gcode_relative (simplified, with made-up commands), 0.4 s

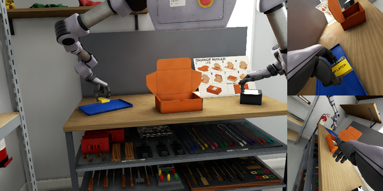R 418 -242 927, 2 31 -95, 7 95 31, 0, tips 56 104 74, 23 78 125, 5 73 129, -13 74 121, -40 102 103. L 331 575 879, 0 1 -100, -82 57 1, 47, tips 14 -15 124, 23 -76 125, 5 -77 125, -12 -42 56, -28 -39 51. Base. Camera -876 -109 1214, 92 32 -23, 32 -95 -4

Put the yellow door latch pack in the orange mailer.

T2 G91 G1 X5.3 Y-92.0 Z10.5 A0.0 B0.2 C-4.9 S32.3
